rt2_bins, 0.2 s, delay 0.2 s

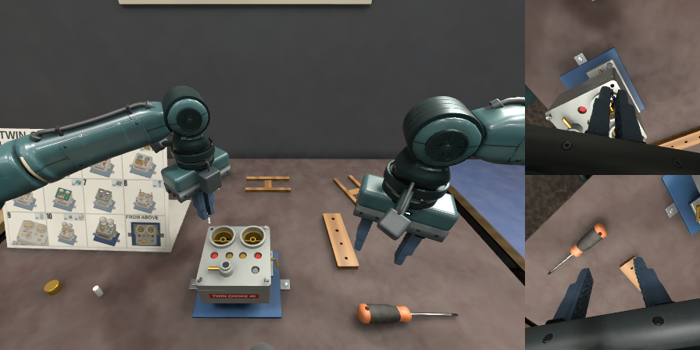R 351 -190 193, 0 1 -100, 43 90 1, 50. L 456 113 173, 0 0 -100, 75 -66 0, 8. Base. Head 0 37. Camera 116 0 519, 80 0 -60, 0 -100 0

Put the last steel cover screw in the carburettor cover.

0 128 128 128 128 128 128 139 128 128 127 128 128 128 255 128 128 128 128 128
